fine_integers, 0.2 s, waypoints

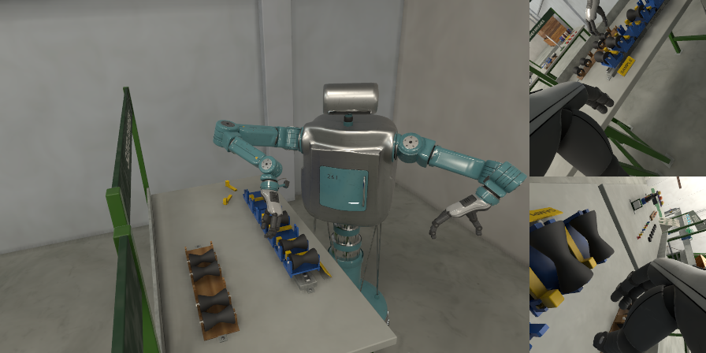R 532 -184 148, 26 -29 -92, 75 66 0, 46, tips 15 16 124, 21 77 125, 4 77 126. L 437 400 191, 0 0 -100, -34 94 0, 96, tips 15 22 118, 21 -115 119, 5 -115 120. Base. Camera 1526 253 849, -83 -36 -42, -38 92 -5
53152,-18415,14764,11341,25222,-2297,4570,1518,1643,12437,2131,7720,12549,412,7704,12573,43748,40027,19111,5449,-30897,1,9600,1537,2153,11798,2108,-11499,11870,452,-11496,12004,0,0,0

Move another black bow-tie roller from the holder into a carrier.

55303,-24229,13603,11855,26094,-1815,4612,1533,1607,12438,2127,7731,12546,415,7716,12569,43735,40053,19088,5450,-30896,-14,9600,1567,2165,11795,2113,-11486,11876,454,-11497,11999,0,5,1
